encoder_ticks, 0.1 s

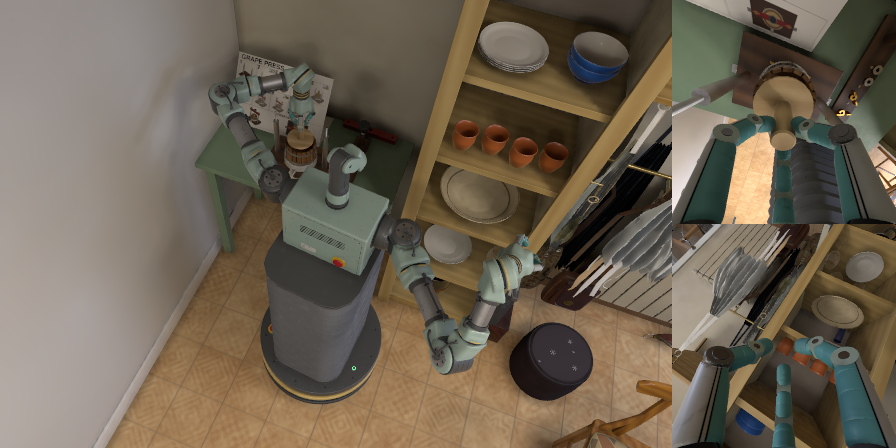R joints 97 140 -26 120 155 -115 -48, 86 -540 511, 78 -27 -56, 26 96 -11, 30, tips 0 -23 147, 20 11 147, -20 11 147. L joints 108 61 -100 109 -118 114 -25, 445 340 239, 0 1 -100, 82 -57 0, 22, tips 0 18 147, 17 -10 146, -17 -10 147. Torso joints 337. Base. Camera -810 -315 1713, 51 19 -84, 43 -90 6
3149,3638,1750,3414,3816,745,1503,30,0,-23,147,20,11,147,-20,11,147,3272,2745,916,3289,705,3344,1760,22,0,18,147,17,-10,146,-17,-10,147,337,0,0,2048

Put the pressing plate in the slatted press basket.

3149,3638,1750,3414,3816,745,1503,30,0,-23,147,20,12,147,-20,12,147,3258,2748,918,3291,706,3330,1768,7,0,4,141,1,-1,138,0,0,138,337,0,0,2048
